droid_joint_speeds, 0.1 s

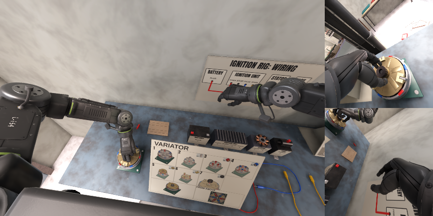R joints 109 68 -122 116 95 -26 -35, 512 -209 331, 38 0 -92, 32 94 13, 16, tips 13 19 104, 13 59 106, 5 36 62, -9 34 55, -18 33 50. L joints 80 43 -126 99 113 -63 -123, 326 203 102, 0 0 -100, 96 27 0, 37, tips 12 -14 104, 20 -65 105, 5 -64 105, -9 -34 54, -18 -33 48. Torso joints 925. Base. Camera 130 9 739, 62 8 -78, 12 -99 0

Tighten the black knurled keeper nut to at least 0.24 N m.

[-0.01, -0.01, 0.00, -0.01, 0.00, 0.01, -0.01, 0.79, 0.000, 0.000, 0.000, 0.000, 0.000, 0.000, 0.000, 0.000, 0.000, 0.000, 0.000, 0.000, 0.000, 0.000, 0.000, -0.19, 0.63, 0.10, 0.34, 0.10, 1.10, 1.15, 0.53, 0.000, 0.000, 0.000, 0.000, 0.000, 0.000, 0.000, 0.000, 0.000, 0.000, 0.000, 0.000, -0.003, 0.000, 0.010, 0.004, 0.000, 0.000, 0.00]
